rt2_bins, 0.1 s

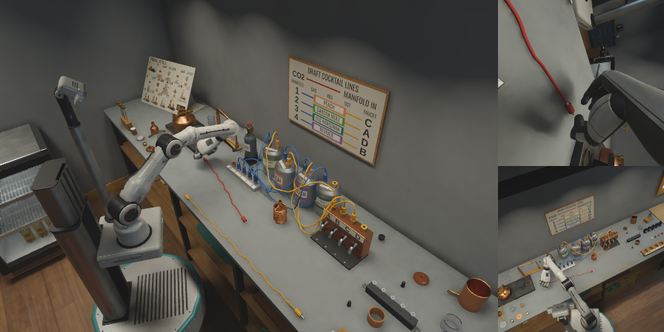R 456 504 838, -20 58 -79, -94 -34 -1, 15, tips 24 41 154, 24 93 156, 9 62 105, -14 57 93, -30 56 84. Base. Camera 478 -1206 2029, 11 78 -61, 98 -19 -6

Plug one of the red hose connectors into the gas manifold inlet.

0 128 128 121 131 129 127 225 128 126 129 128 130 129 128 128 128 128 128 129 128 128 128 128 128 128
